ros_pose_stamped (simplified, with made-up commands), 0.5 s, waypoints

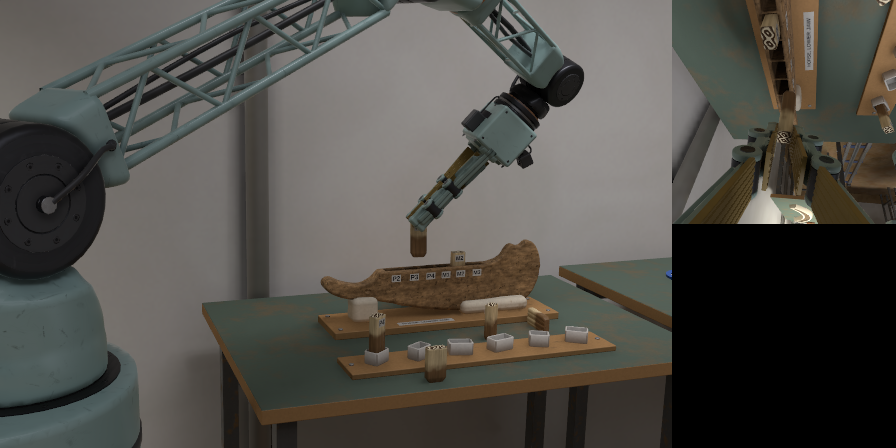R 701 588 209, -65 15 -74, -22 -98 -1, 17. Base. Camera 88 -853 516, 29 93 -20, 96 -30 1
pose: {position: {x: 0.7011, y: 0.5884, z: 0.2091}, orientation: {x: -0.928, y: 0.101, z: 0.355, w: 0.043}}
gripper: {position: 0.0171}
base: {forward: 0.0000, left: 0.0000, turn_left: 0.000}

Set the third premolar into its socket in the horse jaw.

pose: {position: {x: 0.6951, y: 0.6013, z: 0.2001}, orientation: {x: -0.930, y: 0.000, z: 0.367, w: 0.005}}
gripper: {position: 0.0000}
base: {forward: -0.0001, left: 0.0000, turn_left: 0.000}
